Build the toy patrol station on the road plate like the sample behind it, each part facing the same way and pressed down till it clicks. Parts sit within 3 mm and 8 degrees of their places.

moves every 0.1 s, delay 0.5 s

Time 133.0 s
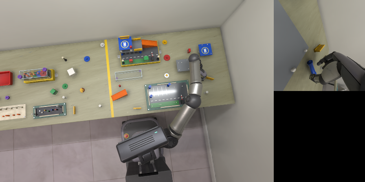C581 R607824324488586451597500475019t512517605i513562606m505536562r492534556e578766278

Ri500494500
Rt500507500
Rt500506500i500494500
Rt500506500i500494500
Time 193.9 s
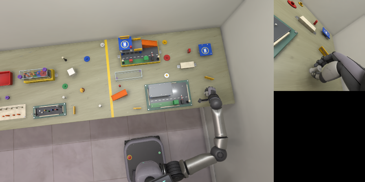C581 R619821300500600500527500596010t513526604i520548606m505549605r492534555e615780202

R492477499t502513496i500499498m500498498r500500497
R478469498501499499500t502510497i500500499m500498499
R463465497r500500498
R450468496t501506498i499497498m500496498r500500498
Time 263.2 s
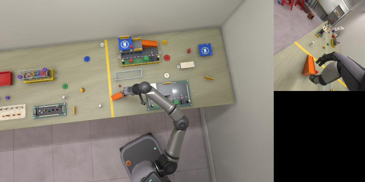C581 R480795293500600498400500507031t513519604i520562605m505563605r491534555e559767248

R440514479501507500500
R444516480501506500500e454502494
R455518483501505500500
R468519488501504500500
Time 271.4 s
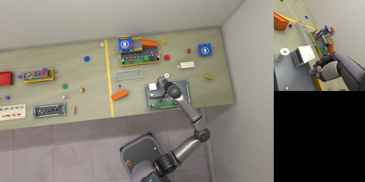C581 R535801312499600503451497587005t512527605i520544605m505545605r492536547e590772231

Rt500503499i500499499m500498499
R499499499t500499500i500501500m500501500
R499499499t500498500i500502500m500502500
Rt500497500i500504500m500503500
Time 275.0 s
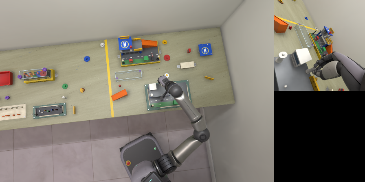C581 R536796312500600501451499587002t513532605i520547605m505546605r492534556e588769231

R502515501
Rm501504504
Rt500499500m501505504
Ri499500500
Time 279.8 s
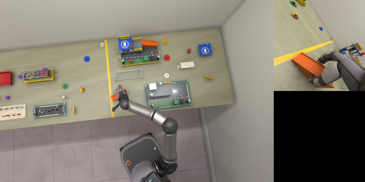C581 R466820297500600500462500593041t512511605i519564605m505565606r492534556e541754243

Rt501518497i499493499m500494498
Rm500493497
Rt501517497i499491498m500491497r500500498
R500497499500499500500r500500498
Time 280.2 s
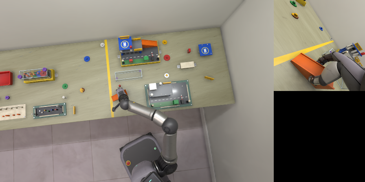C581 R466820297500600500462500593038t512511605i520562605m505561606r492534556e541754243

R501488496500496500500m500491498r500500498e507500500
R502477493500492500500r500500498e514498498
R505469487500483500500e524498497
R507466481500475500500r500500498e532501498
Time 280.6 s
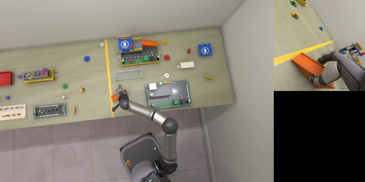C581 R466820297500600500462500593035t513514604i520562605m505561605r492534553e541754243

R509467477500469500500
R509468476500467500500
R509470476500466500500r500501499
R509471475500465500500
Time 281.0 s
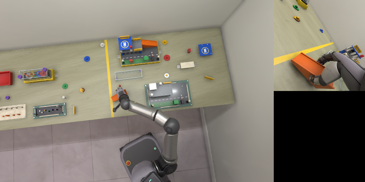C581 R467816295500600499456500590035t513513605i520561605m505561605r492534550e543754243

R509473475500465500500
R509473476500465500500
R509473476500466500500r500501499
R509473476500466500500e505510504
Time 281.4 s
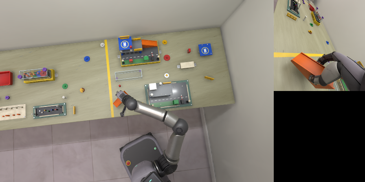C581 R470803287500600499423500564035t513513605i520561605m505561605r492534549e557756242

R509473475500466500500
R509474477500467500500
R508477480500471500500
R506482484500477500500
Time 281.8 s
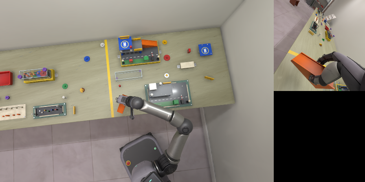C581 R474793278500600499403500526035t513513605i520561605m505561605r492535548e563759243

R503489490500486500500
hold
hold
hold
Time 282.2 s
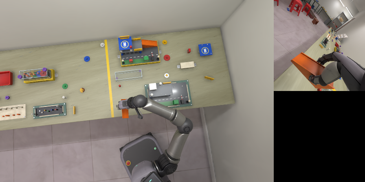C581 R477784270500600500401500486035t513513605i520561605m505561605r492536547e562761244

hold
B501496500
B504487500
B507478500
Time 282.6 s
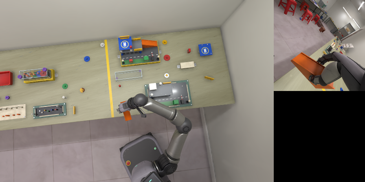C581 R478781268500600500404500474035t513513605i520561605m505561605r492536547e561761244

B509469500
B511461500
B513454500
B515449501
B517444501
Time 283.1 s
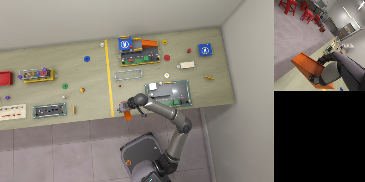C581 R480781270500600500403500474035t513513605i520561605m505561605r492536547e565761248

B518439500
B518436500
B518435500
B519435500
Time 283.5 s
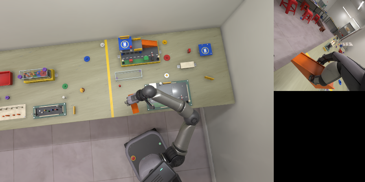C581 R492781281500600500403500474035t513513605i520561605m505561605r492536547e576761257

B519436501
B518438501
B517442500
B516446500
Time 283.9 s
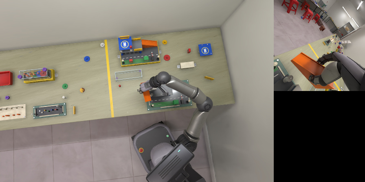C581 R512781300500600500404500474035t513513605i520561605m505561605r492536547e595761277

B514452500
R499499498 B512459500
B510467500
B507474501
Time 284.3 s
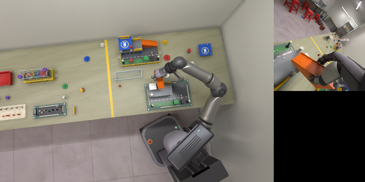C581 R536782323500600499404500474035t513513605i520561605m505561605r492536547e622761302

B505483500
B502492500
hold
hold
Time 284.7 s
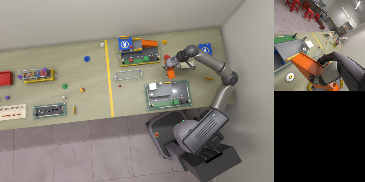C581 R550782336500600499404500474035t513513605i520561605m505561605r492536547e633761313

hold
hold
hold
hold
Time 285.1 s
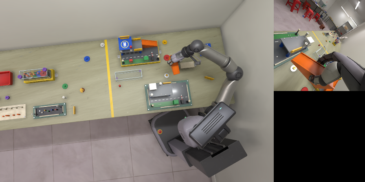C581 R556781342500600499404500474035t513513605i520561605m505561605r492536547e639761319

R501495495500494500500
R504492490500488500500
R506494484500480500500
R508499479500474500500
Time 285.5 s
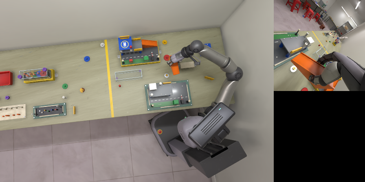C581 R556781342500600499404500474035t513513605i520561605m505561605r492536547e639761318

R509505476500469500500
R510508475500467500500
R511509475500467500500
R511509475500467500500
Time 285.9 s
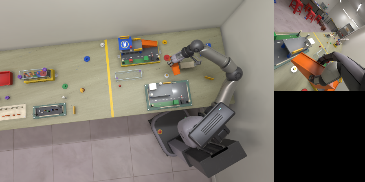C581 R556780340500600499405500467035t513513605i520561605m505561605r492536547e639761318

R511510475500467500500
R510510475500467499500t500517497i500492499e493507505
R510510475500468499500e493507505
R510512475500468500500e493508505
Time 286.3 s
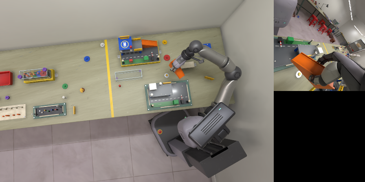C581 R560782332500600500426500433035t513513605i520561605m505561605r492536547e637763320

R510519475500468500500
R510528476500468500500
R508540480500473499500
R506549485500480500500
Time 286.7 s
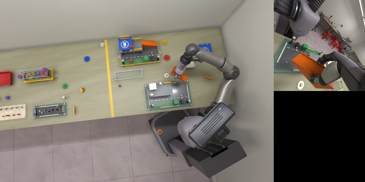C581 R563785324500600500455500411035t513513605i520561605m505561605r492536547e636765321

R504547490500489500500
R502539494500495500500
R500526497
R499517499
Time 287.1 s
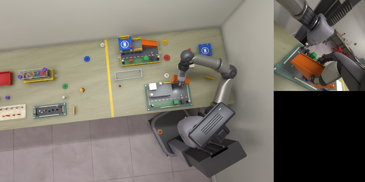C581 R567792315500600500493500400035t512513604i521561606m506561606r492536547e634768323

R499510499
R499506499t502517497i499492498m499491497
hold
hold
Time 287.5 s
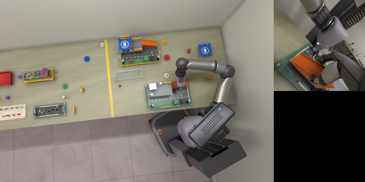C581 R569808311500600500512500401035t512513604i521561606m506561606r492536547e635773325

hold
R499500499500501499500
R498500499500502499500
R497501499499502499500
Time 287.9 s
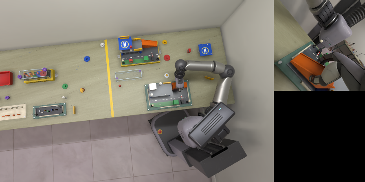C581 R569813311500600500512500401035t512513604i521561606m505561605r492536547e635775325

R497502499499502499500
R497503499
R498503499
R499504499
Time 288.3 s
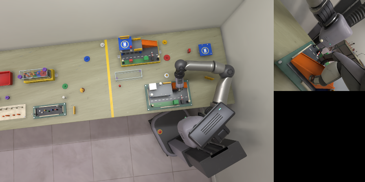C581 R569814311501600500512500401035t512513605i521561605m505561605r492536547e635775325

R500505499
R500505499e501507502
Re501504501
hold
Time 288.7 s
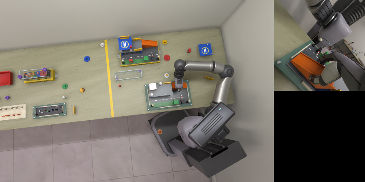C581 R568814311502600499509499400035t512513605i521561605m505561605r492536547e634776326

hold
hold
R499503500t503521496i499490498m500490497
R499504500t504531491i498485496m500485495
